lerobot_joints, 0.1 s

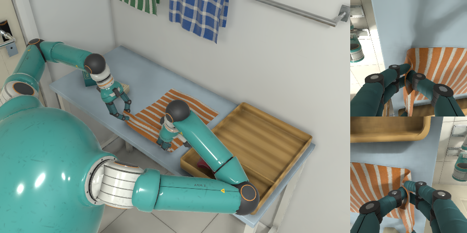R joints 78 65 -29 139 -97 92 82, 405 -113 54, 17 33 -93, -98 1 -17, 0, tips 0 -9 146, 12 1 145, -12 1 147. L joints 92 72 -47 139 -95 79 86, 406 96 56, 17 -35 -92, 98 0 18, 0, tips 0 4 146, 12 -5 148, -12 -5 147. Torso joints 310. Base. Camera -224 -683 966, 56 47 -68, 65 -76 1
{"right_j1.pos": 78.3, "right_j2.pos": 65.0, "right_j3.pos": -29.2, "right_j4.pos": 138.5, "right_j5.pos": -96.9, "right_j6.pos": 92.0, "right_j7.pos": 82.4, "right_grip.pos": 0, "right_thumb_x.pos": 0.0, "right_thumb_y.pos": -8.8, "right_thumb_z.pos": 146.1, "right_index_x.pos": 11.5, "right_index_y.pos": 0.7, "right_index_z.pos": 145.5, "right_middle_x.pos": -11.5, "right_middle_y.pos": 0.8, "right_middle_z.pos": 147.0, "left_j1.pos": 92.1, "left_j2.pos": 72.4, "left_j3.pos": -46.8, "left_j4.pos": 138.8, "left_j5.pos": -95.1, "left_j6.pos": 78.6, "left_j7.pos": 85.7, "left_grip.pos": 0, "left_thumb_x.pos": 0.0, "left_thumb_y.pos": 3.7, "left_thumb_z.pos": 146.1, "left_index_x.pos": 11.5, "left_index_y.pos": -4.7, "left_index_z.pos": 147.5, "left_middle_x.pos": -11.5, "left_middle_y.pos": -5.3, "left_middle_z.pos": 147.0, "t1.pos": 309.5, "forward.pos": 0.0, "left.pos": 0.0, "turn_left.pos": 0.0}

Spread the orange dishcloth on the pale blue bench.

{"right_j1.pos": 75.8, "right_j2.pos": 64.8, "right_j3.pos": -30.2, "right_j4.pos": 140.1, "right_j5.pos": -96.8, "right_j6.pos": 91.4, "right_j7.pos": 83.9, "right_grip.pos": 0, "right_thumb_x.pos": 0.0, "right_thumb_y.pos": 9.3, "right_thumb_z.pos": 136.8, "right_index_x.pos": 11.5, "right_index_y.pos": -10.1, "right_index_z.pos": 139.8, "right_middle_x.pos": -11.5, "right_middle_y.pos": -12.4, "right_middle_z.pos": 139.3, "left_j1.pos": 89.9, "left_j2.pos": 71.9, "left_j3.pos": -47.8, "left_j4.pos": 140.1, "left_j5.pos": -94.9, "left_j6.pos": 78.2, "left_j7.pos": 87.1, "left_grip.pos": 0, "left_thumb_x.pos": 0.0, "left_thumb_y.pos": -14.8, "left_thumb_z.pos": 135.9, "left_index_x.pos": 11.5, "left_index_y.pos": 11.0, "left_index_z.pos": 140.0, "left_middle_x.pos": -11.5, "left_middle_y.pos": 7.7, "left_middle_z.pos": 140.8, "t1.pos": 309.5, "forward.pos": 0.0, "left.pos": 0.0, "turn_left.pos": 0.0}
